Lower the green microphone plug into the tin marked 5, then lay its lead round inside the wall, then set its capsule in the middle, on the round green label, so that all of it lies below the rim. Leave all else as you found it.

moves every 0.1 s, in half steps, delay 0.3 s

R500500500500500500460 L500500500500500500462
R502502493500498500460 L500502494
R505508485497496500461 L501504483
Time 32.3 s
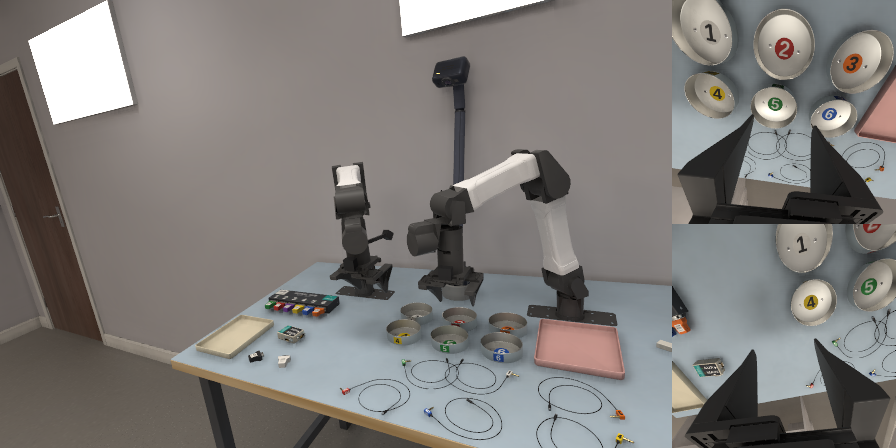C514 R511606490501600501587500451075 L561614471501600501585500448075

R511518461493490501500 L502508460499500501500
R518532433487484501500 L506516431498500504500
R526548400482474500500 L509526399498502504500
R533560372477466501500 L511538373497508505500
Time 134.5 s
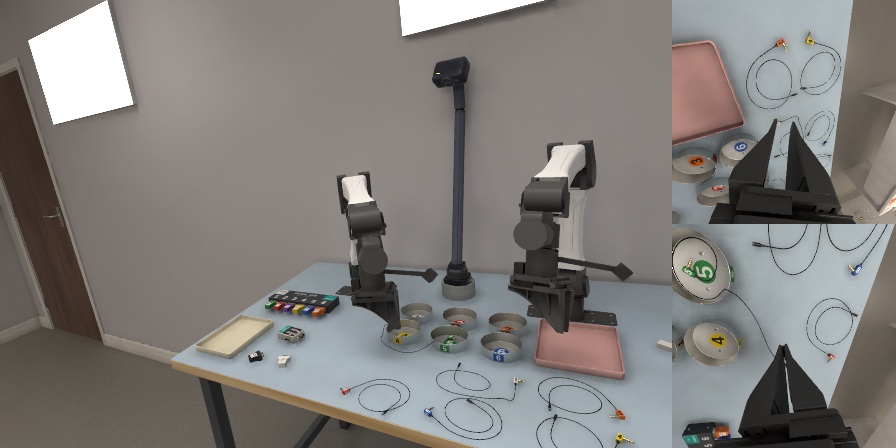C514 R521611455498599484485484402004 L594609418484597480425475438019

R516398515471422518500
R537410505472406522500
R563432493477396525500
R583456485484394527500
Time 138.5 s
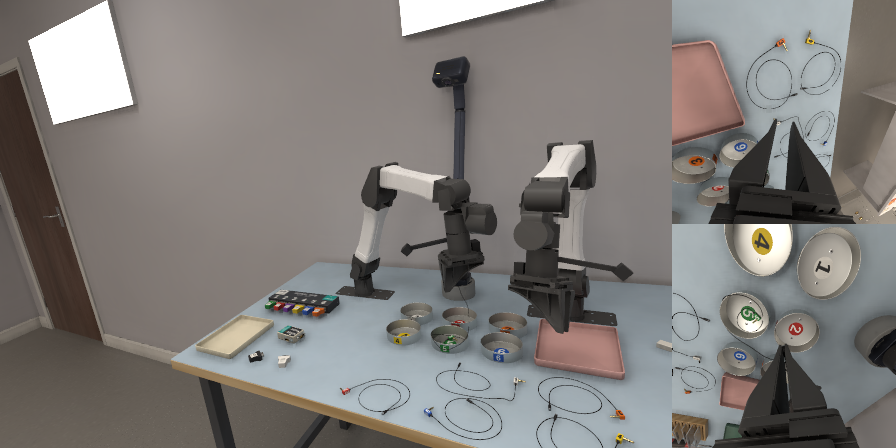C514 R558613488504600496487504599004 L594609418484597480425475438019

R436526473493478495500
R438524469492476494500
R440524465493472495500
R440524459493466495500
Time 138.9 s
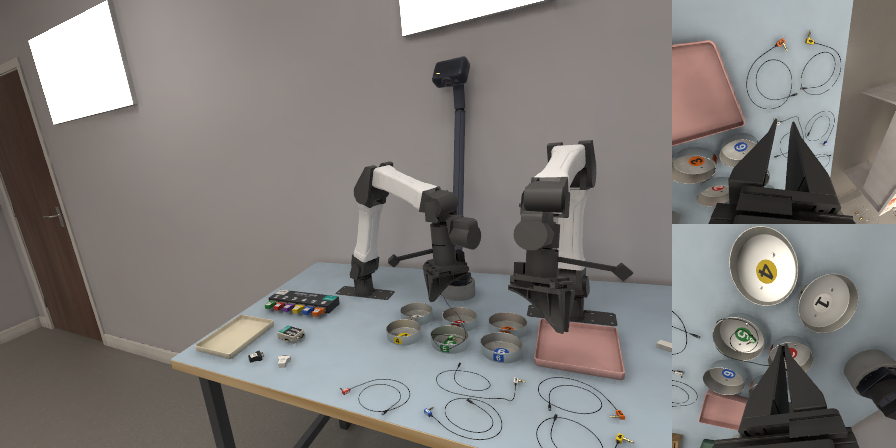C514 R547619488502600499478502597004 L594609418484597480425475438019

R442524452493458495500
R448522447493452495500
R460520437493450495500
R475518423495450497500
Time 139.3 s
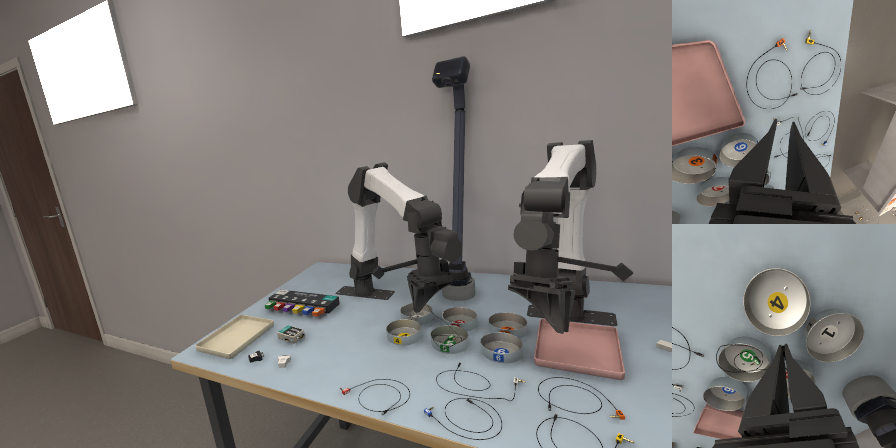C514 R536624484501600499469501595004 L594609418484597480425475438019

R495520413496450498500
R513524406497452500500
R529522403496454498500
R536516407497460497500
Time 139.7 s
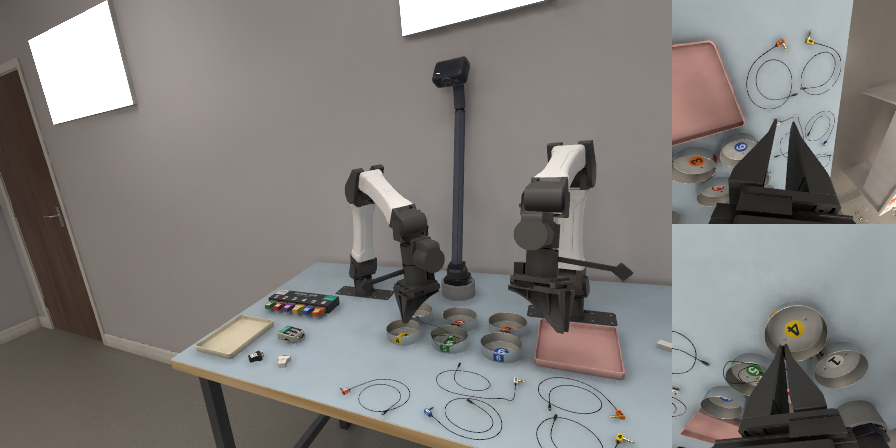C514 R529626477502600498452503588004 L594609418484597480425475438019

R535510421497468497500
R528506438499476499500
R518506466503484500500
R508508488
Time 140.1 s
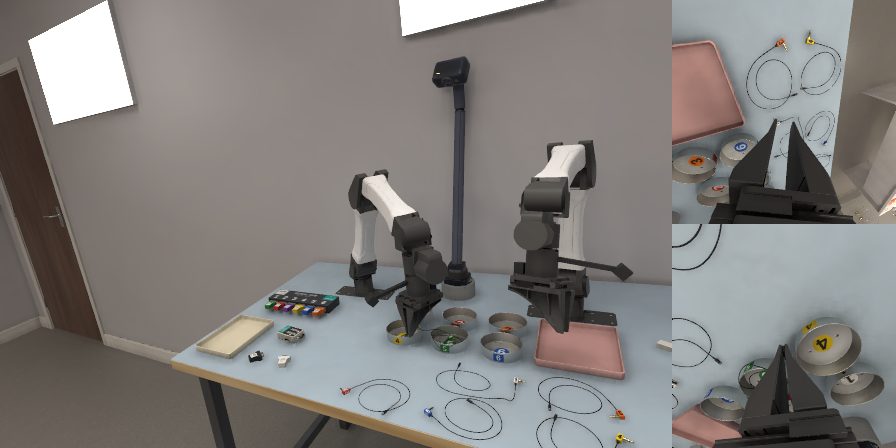C514 R532629464502600496437504577004 L594609418484597480425475438019

hold
hold
R506506516506494500500
R511504530504492499500
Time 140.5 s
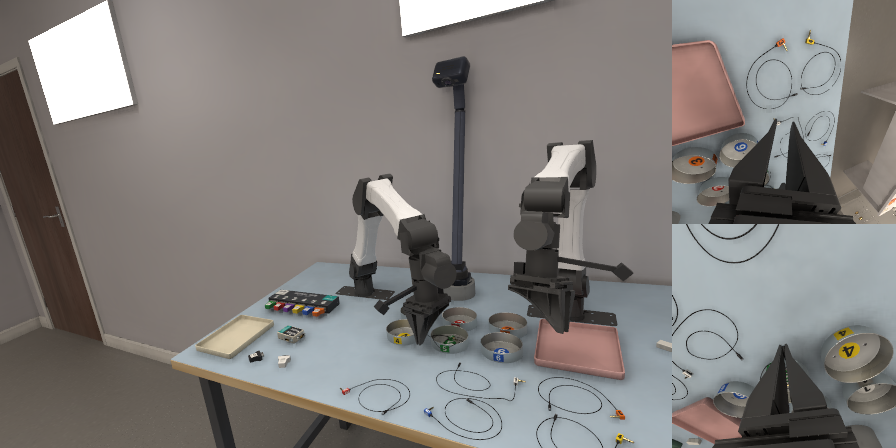C514 R535629458503600494431506573004 L594609418484597480425475438019

R518498551503490500500
R522490574503488500500
R526468581499486499500
R525450577493488495500
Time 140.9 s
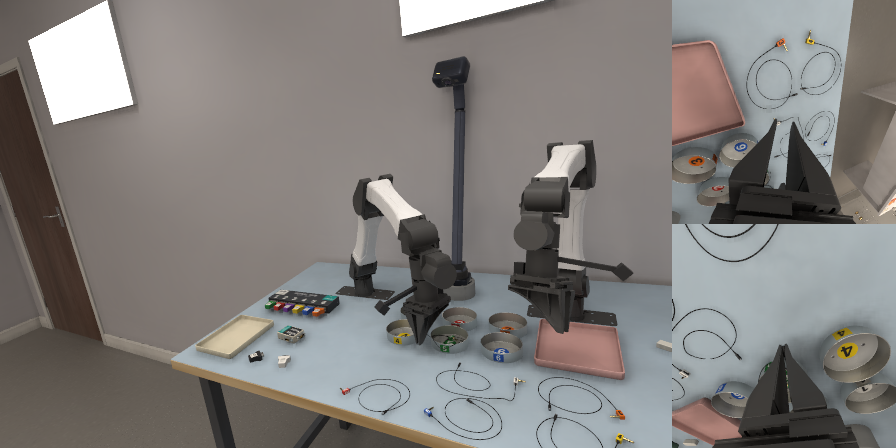C514 R535630459502600496430504572004 L594609418484597480425475438019

R513444572490492495500
R501448571
R493450570
R486448571
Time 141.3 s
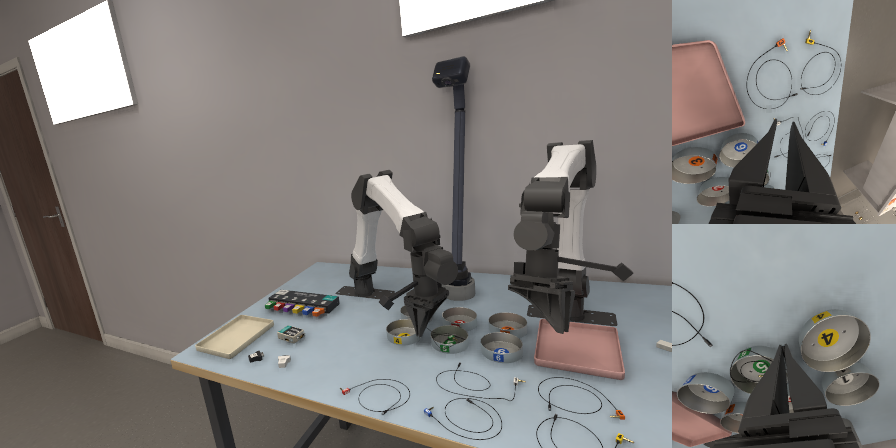C514 R538628471501600499425502567004 L594609418484597480425475438019

R479446570497502500500
R473446569499504501500
R472452562
R474464552
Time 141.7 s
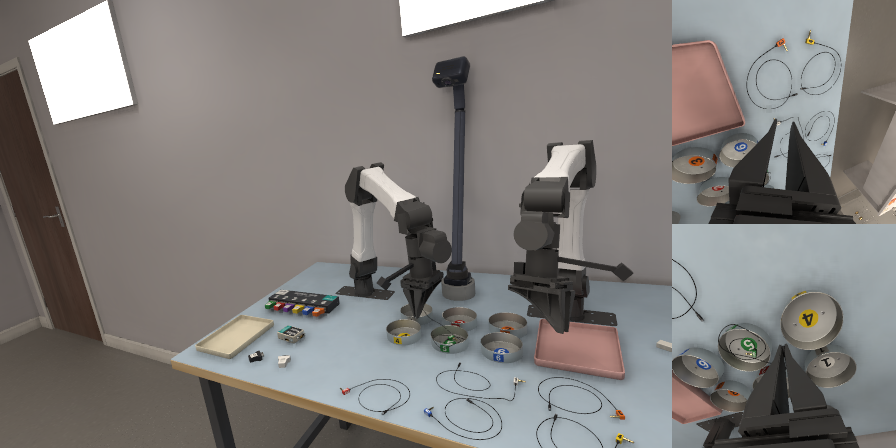C514 R537620480503600495424506565004 L594609418484597480425475438019

R479480540504504504500
hold
R489498521
hold
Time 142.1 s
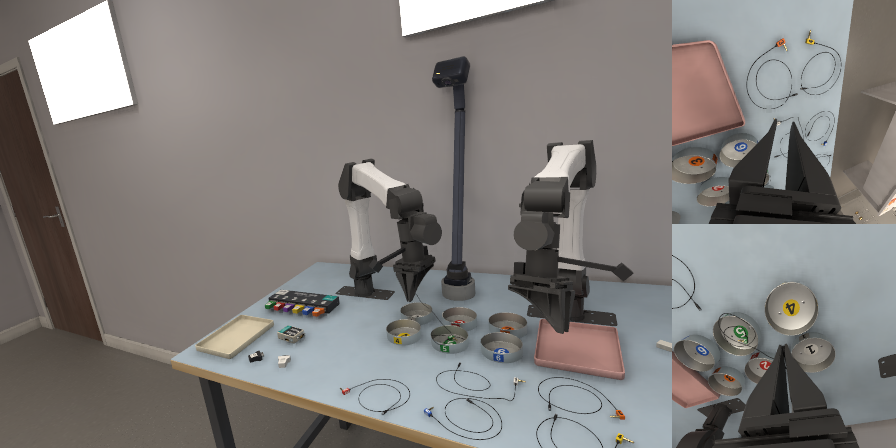C514 R535613487504600493425508566004 L594609418484597480425475438019

hold
R498508507500500503500
R503518503500498503500
R506532498500496503500
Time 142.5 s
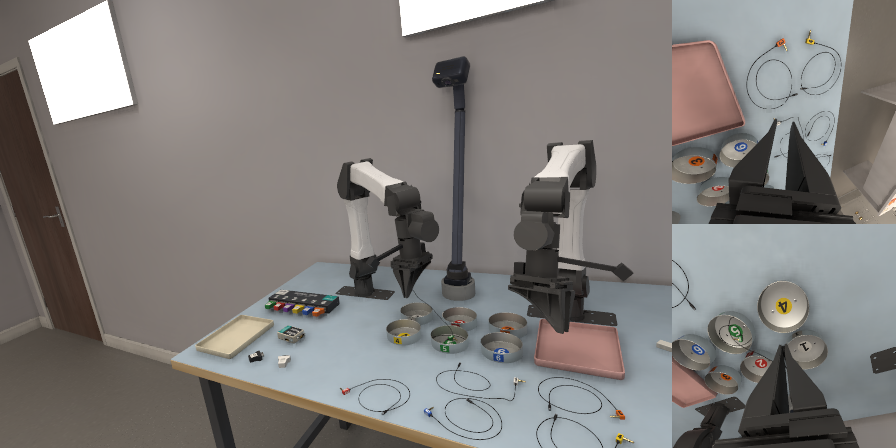C514 R534613489504600494426506567004 L594609418484597480425475438019

R512544489500494503500
R520552480500492503500
R525558470500490503500
R528556462
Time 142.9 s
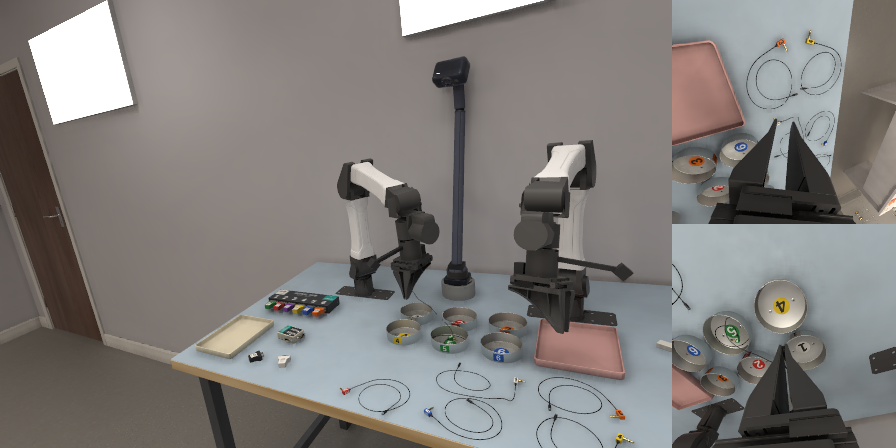C514 R534615489503600495425506566004 L594609418484597480425475438019

R530548452499490501500
R530536444
R531522433497494500500
R531508420493498498500
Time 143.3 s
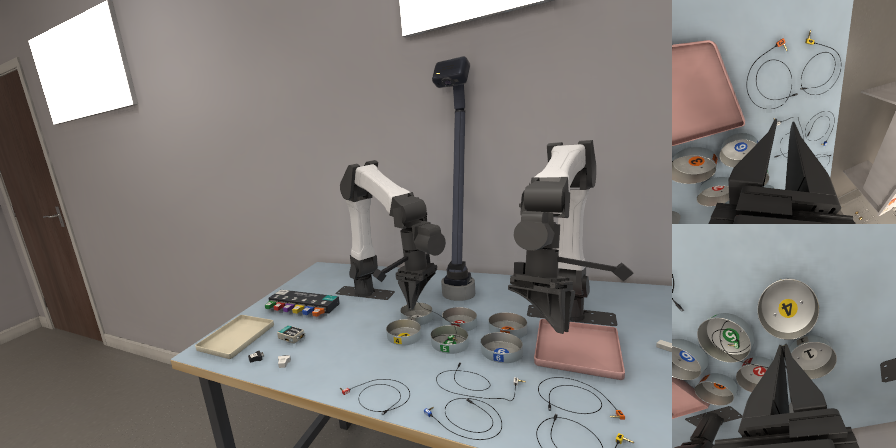C514 R537623486502600497423504564004 L594609418484597480425475438019

R525502414
R515504417496502498500
R502510421499506499500
R490516426500508500500
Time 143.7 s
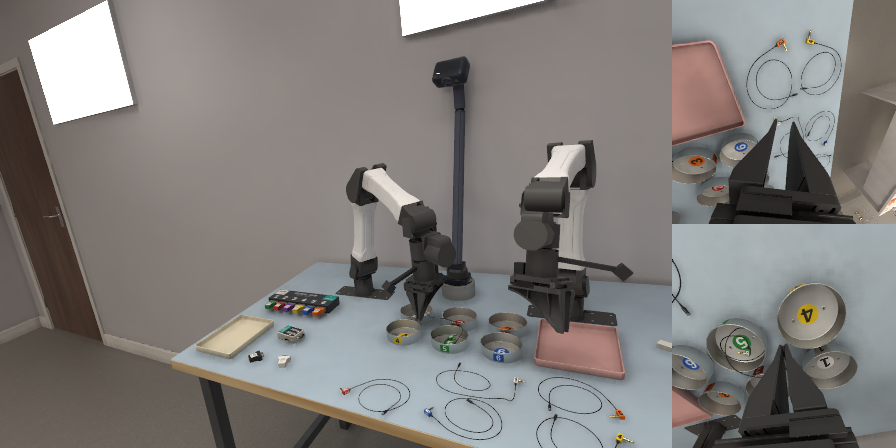C514 R541625477502600497423504563004 L594609418484597480425475438019

R483520432503510500500
R477524440506510500500
R475526447507510502500
R477526456506508500500
